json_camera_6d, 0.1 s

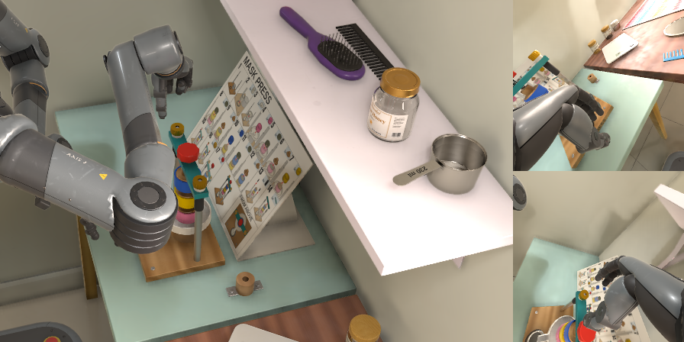R -178 -145 1588, -8 73 68, 21 -66 72, 65, tips 16 6 123, 27 87 125, 6 87 125, -13 40 66. L -313 136 1651, -8 73 68, -99 -13 2, 34, tips 17 -21 124, 26 -72 125, 6 -72 125, -13 -40 66. Base. Camera 1350, 8 -73 -68
{"right": {"position": [-0.178, -0.145, 1.588], "rotation": [-0.974, -0.201, 0.104, 0.212, -0.658, 0.722], "gripper": 0.065, "thumb": [0.016, 0.006, 0.123], "index": [0.027, 0.087, 0.125], "middle": [0.006, 0.087, 0.125], "ring": [-0.013, 0.040, 0.066]}, "left": {"position": [-0.313, 0.136, 1.651], "rotation": [-0.101, 0.675, -0.731, -0.991, -0.130, 0.017], "gripper": 0.034, "thumb": [0.017, -0.021, 0.124], "index": [0.026, -0.072, 0.125], "middle": [0.006, -0.072, 0.125], "ring": [-0.013, -0.040, 0.066]}, "base": [0.000, 0.000, 0.000]}

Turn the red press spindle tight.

{"done": true}
